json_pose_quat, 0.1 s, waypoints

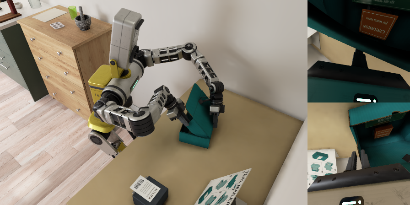R 416 -71 155, 63 0 -78, 1 100 0, 14. L 556 28 75, 16 -42 -89, 8 91 -42, 0. Base. Camera 564 -925 1082, -26 69 -68, 94 33 -3
{"right": {"position": [0.416, -0.071, 0.155], "rotation": [0.335, 0.004, 0.942, -0.001], "gripper": 0.014}, "left": {"position": [0.556, 0.028, 0.075], "rotation": [0.087, 0.022, 0.972, -0.216], "gripper": 0.000}, "base": [0.000, 0.000, 0.000]}

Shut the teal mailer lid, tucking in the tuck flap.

{"right": {"position": [0.378, -0.038, 0.202], "rotation": [0.334, 0.004, 0.943, -0.001]}, "left": {"position": [0.556, 0.029, 0.075], "rotation": [0.089, 0.022, 0.972, -0.216]}}
